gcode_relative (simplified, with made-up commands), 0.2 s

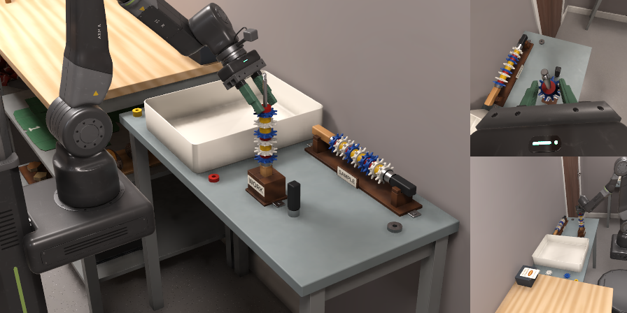R 455 -156 246, 26 -60 -75, -92 -40 0, 42. Base. Camera -380 -1478 979, 43 76 -49, 86 -51 -4

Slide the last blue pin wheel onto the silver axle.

G91 G1 X-1.5 Y12.7 Z1.3 A0.7 B0.0 C-0.5 S71.9
